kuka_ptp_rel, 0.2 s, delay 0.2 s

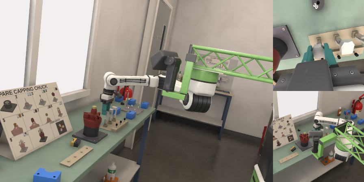R joints 60 92 -96 96 91 -84 36, 873 -189 101, 0 0 -100, 0 -100 0, 31. Torso joints 400. Base. Camera 296 1124 564, 28 -94 -20, -93 -32 17

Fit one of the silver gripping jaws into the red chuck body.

PTP_REL {A1 -0.05, A2 0.45, A3 0.01, A4 -0.04, A5 0.46, A6 0.04, A7 -0.04}
GRIP(0.0)
